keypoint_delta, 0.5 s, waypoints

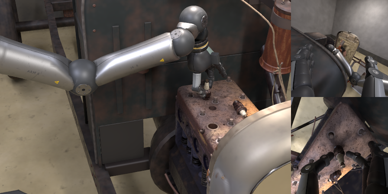R 172 697 1149, 21 97 7, 51 -17 84, 29, tips 0 -23 143, 23 77 145, 0 24 146, -23 82 144. L -155 298 1313, 73 11 -68, -66 -16 -73, 126, tips 0 76 145, 23 -74 147, 0 -74 147, -23 -74 147. Camera 782, -1 53 85, 100 1 0

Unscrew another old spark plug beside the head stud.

R501484501484500535513499461t500504502i500525484m500494501r500521485 L500500500499500500499499500
